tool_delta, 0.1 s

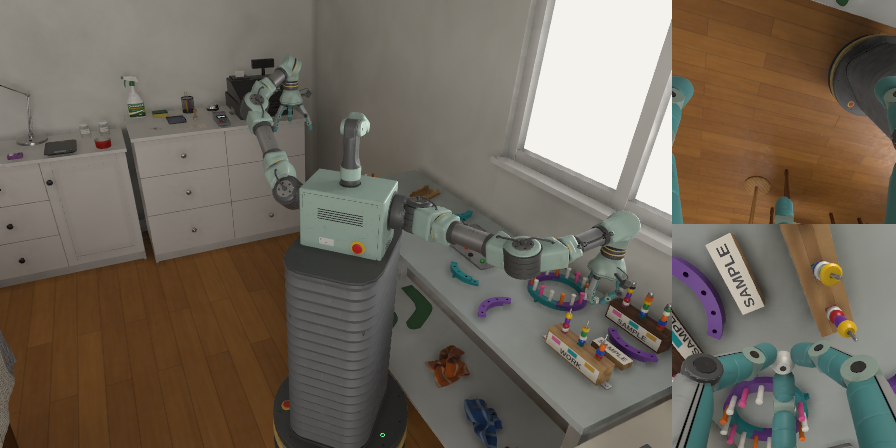R 763 862 1130, 0 100 0, -88 0 47, 15, tips 0 -15 147, 13 7 147, -14 8 147. L -173 645 1998, 0 100 0, 94 0 -34, 142, tips 0 82 147, 71 -41 147, -71 -41 147. Base. Camera 1044, 1 49 87, 100 -2 0

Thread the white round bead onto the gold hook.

R561477492500500510486t500503498i496497498m504497498 L500500501 B500500500
